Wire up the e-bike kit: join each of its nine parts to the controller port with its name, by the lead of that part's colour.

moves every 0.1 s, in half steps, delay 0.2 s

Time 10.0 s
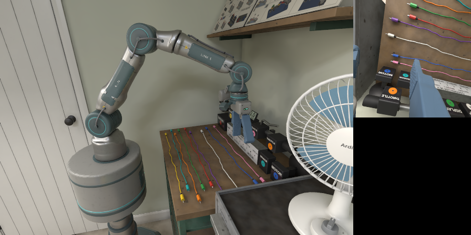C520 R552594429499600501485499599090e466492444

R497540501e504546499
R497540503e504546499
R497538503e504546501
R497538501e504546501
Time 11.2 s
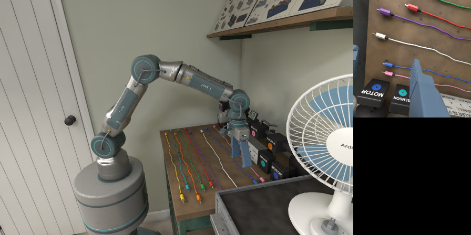C520 R552621429499600501485499599090e466519444

R497518501e500536500
R497508501
hold
hold
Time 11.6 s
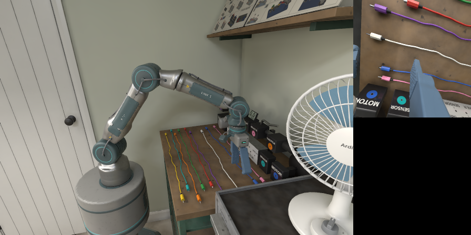C520 R552627429499600501485499599090e465527444

hold
hold
R499498504500498500460
R497490516501492498460
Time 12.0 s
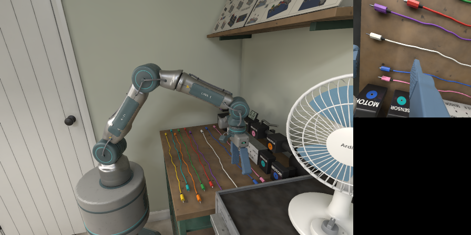C520 R552627429499600501485499599090e465528444

R497482535501484496460
R495476566503472497460
R496476591504466495460
R495482614504464495460
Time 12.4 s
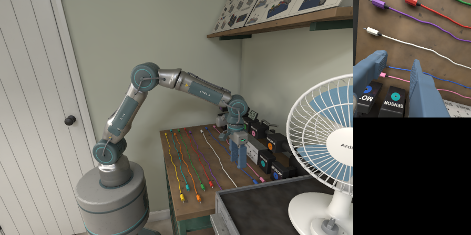C520 R552625434501600502477498597048e464527445

R492488628506466496500
R493494632505468497500
R491498632505472497500
R491500632505474497500
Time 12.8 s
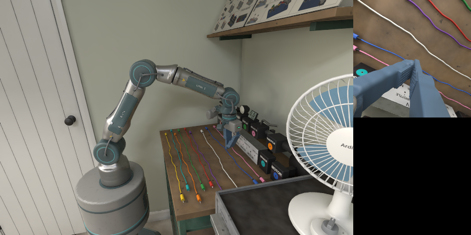C520 R552622454503600505456497590000e460524453

R493500632507474498500
R493502632507472498500
R493502632507472498500
R491502632507474498500
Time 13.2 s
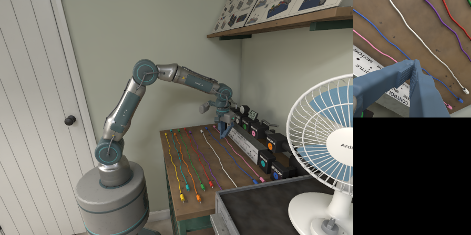C520 R550622485503600509437495577000e460524463

R492500630507474498500
R492502630506474500500
R493500630506474500500
R493502630507474498500
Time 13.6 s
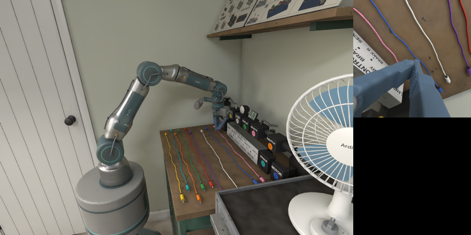C520 R549623513502599513423494563000e462527473

R492502630507474498500
R491512625506474500500
R491524617506476500500
R494540590506482500500
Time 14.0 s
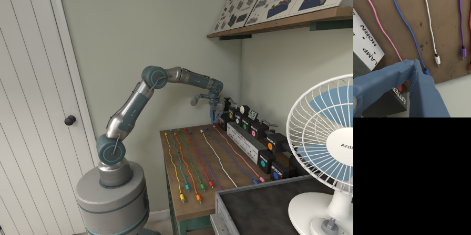C520 R548624541500599516412492547000e466534485

R495550559504488499500
R497548528
R499536510
R498518499
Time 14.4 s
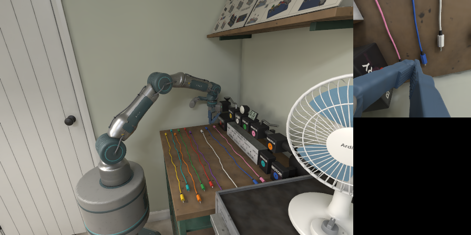C520 R547633558497598518407491536000e471543495

hold
R499498497
hold
R499498497
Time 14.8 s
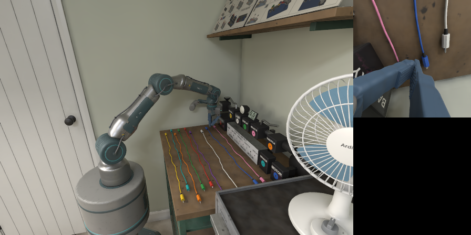C520 R547637559498598519407491536000e472545497

R499508496
R496518494
R488522492502498501500
R480518491
R476508490
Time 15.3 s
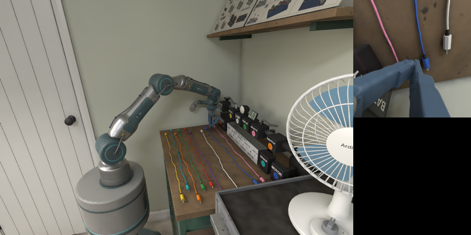C520 R547639559498598519407491536000e473545497

R475498492
R487478496
R494462498499496502500
R495456496498480508500
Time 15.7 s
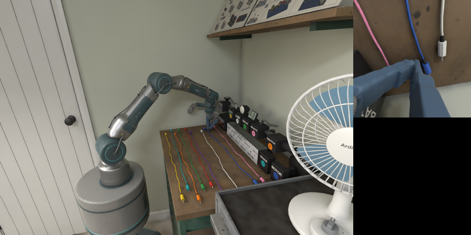C520 R542642557497598519407490535000e470543496

R489460494493462515519
R485474495489446520500
R481486494489440522500
R481496494488444519500
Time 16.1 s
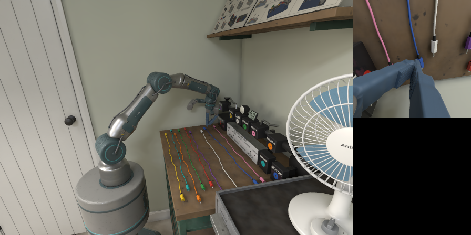C520 R541635557490598517403486522000e471544496

R483500493489452515500
R487500494491464510500
R492500493494478506500
R495498496497490503500
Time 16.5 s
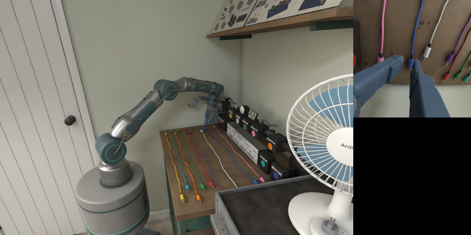C520 R538633556474597503404475488019e478555502

R497500497497496501500
hold
hold
hold
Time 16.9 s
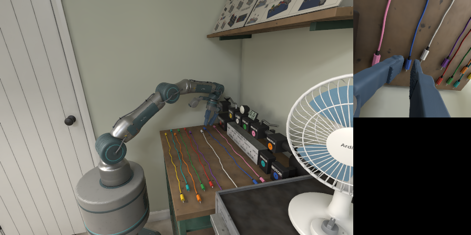C520 R537634556470595495408470475019e479559504

hold
R497494497
R495494496
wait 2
R499496497
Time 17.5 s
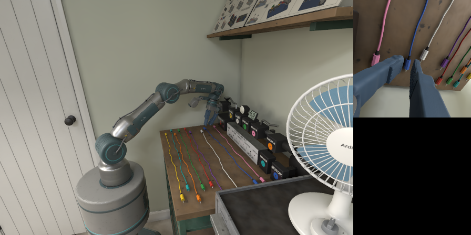C520 R537633556470595495408470475019e479559504

hold
R497502497
R496510499502496501500
R494520498502494501500
R490530499500494500500
R488532498
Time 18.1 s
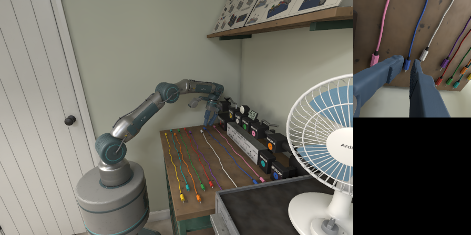C520 R537634556470595495408470474019e479559504

R490526497501498498500
R493518496501498498495
R495512496
R496510499500500500500
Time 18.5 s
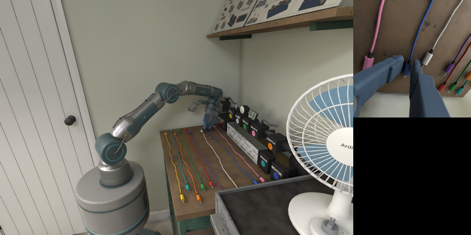C520 R535641556470595494409470471019e478559505

R497504497
hold
R497500497500500500495
hold
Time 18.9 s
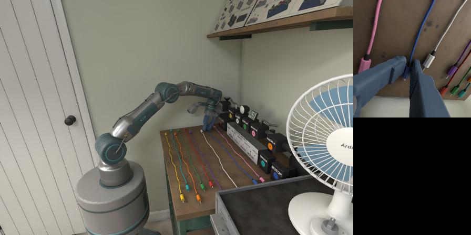C520 R534643555471595494409470471014e478559505

hold
hold
R497482497
R497460495502502501500
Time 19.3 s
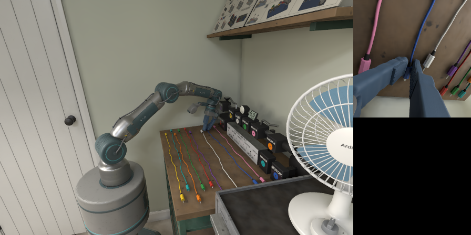C520 R534643555471595494409470471011e478558505

R503426484502512501500
R507404471502524501500
R512388456504536499500
R516388438504546499500
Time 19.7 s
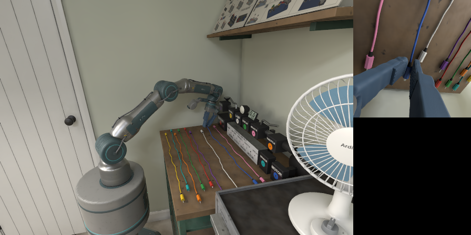C520 R535633554470595496408470476011e477556503

R520406414504554499500
R524432394504560499500
R527462378507562498500
R529482373505562497500
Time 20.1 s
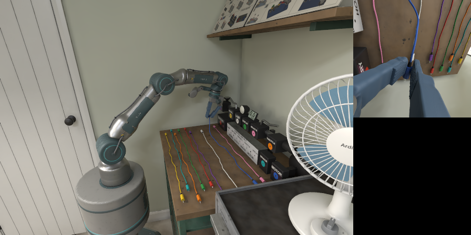C520 R539613539472596509405471508011e474543491

R527494370503562497500
R527500370503560497500
R526502368504560495500
R526502368504560495500
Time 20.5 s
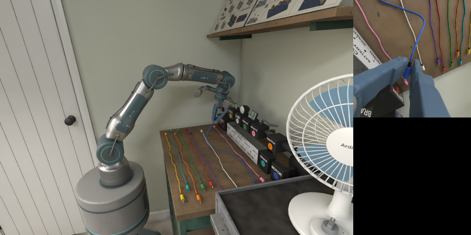C520 R545610513481595524418472549011e468532474

R528500368502560494500
R530502369500560494500
R534512370500560494500
R538526378499556496500
